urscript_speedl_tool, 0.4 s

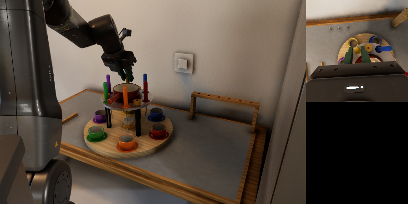R -100 306 881, 23 87 45, 89 0 -45, 22. Base. Camera 511, 0 42 91, 100 1 0

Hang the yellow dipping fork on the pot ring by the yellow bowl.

speedl(in_tool([0.069, 0.008, -0.143, -0.01, -0.19, 0.00]), a=5)
rq_move(105)
set_base([0.000, 0.000, 0.000])
